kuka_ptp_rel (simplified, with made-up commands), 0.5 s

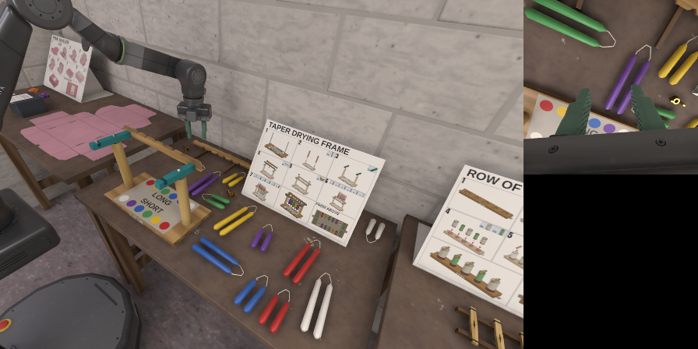R joints 11 53 59 0 68 -41, 663 -185 184, -1 0 -100, 49 -87 -1, 44. Torso joints 448. Base. Camera 82 -803 649, 69 39 -61, 54 -84 8

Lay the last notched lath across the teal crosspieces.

PTP_REL {A1 -0.97, A2 7.85, A3 -9.79, A4 -0.11, A5 1.52, A6 -35.13}
